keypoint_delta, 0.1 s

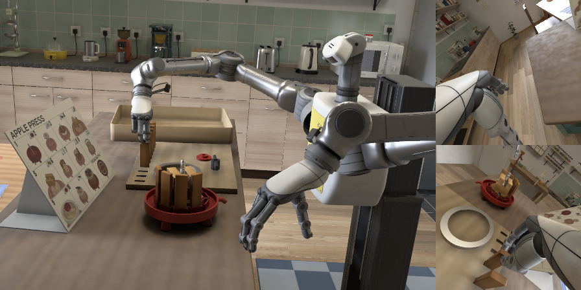R -225 501 1579, 0 100 1, 3 1 -100, 6, tips 17 39 134, 26 60 136, 6 61 135, -11 44 68. L 130 413 772, 0 100 0, 92 0 38, 104, tips 9 10 133, 25 -112 135, 6 -113 135, -11 -113 131. Camera 625, 2 31 95, 100 -6 0

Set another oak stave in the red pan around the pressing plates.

R501496500500501494499501506t502521492i498489495m500492496r500500497 L500500500
